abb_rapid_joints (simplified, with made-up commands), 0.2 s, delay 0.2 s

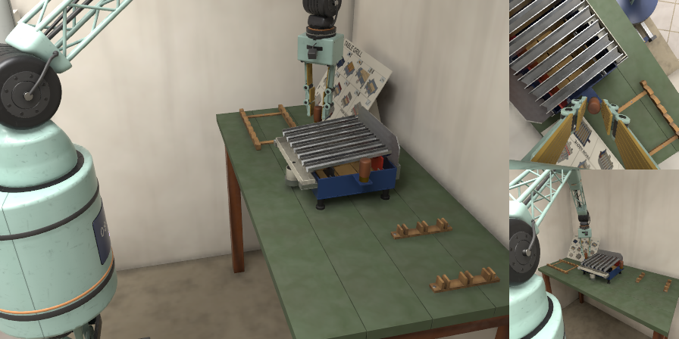R joints -33 53 86 0 41 165, 779 480 161, 0 0 -100, -73 68 0, 39. Torso joints 227. Base. Camera 337 -987 795, 13 86 -49, 99 -17 -3
MoveAbsJ [-32.7,53.5,85.8,-0.1,40.8,165.5], v10, fine, tool0;
g_MoveTo 38.6;
Set_torso [227.3];
Set_base [0.0,0.0,0.0];

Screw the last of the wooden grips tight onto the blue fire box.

MoveAbsJ [-32.7,53.4,85.8,-0.1,40.7,132.5], v10, fine, tool0;
